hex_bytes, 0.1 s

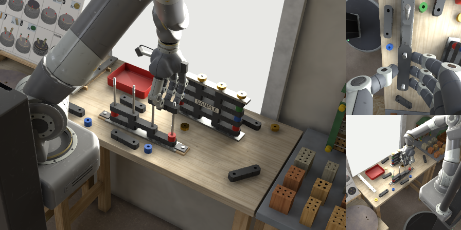R 30 966 1246, -2 100 -4, 51 4 86, 20, tips 0 -22 175, 30 22 178, 0 22 178, -30 22 178. Base. Camera 1975, 4 63 77, 100 -6 0

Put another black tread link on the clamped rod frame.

7FF8068F5800800800F6E800800800800800800800800800800800800800800800
